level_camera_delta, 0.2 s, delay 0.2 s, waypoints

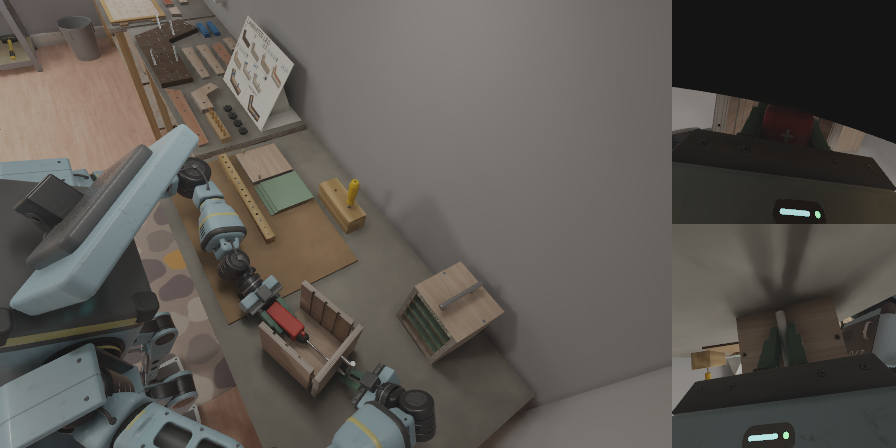R 125 891 212, -58 65 49, -65 0 -76, 11. L -38 912 347, 72 34 -61, 64 3 77, 42. Base. Camera 944, 9 79 60, 99 -11 0

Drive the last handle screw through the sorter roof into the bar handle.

R491500508502497501489 L508498494503499498490 B500500500
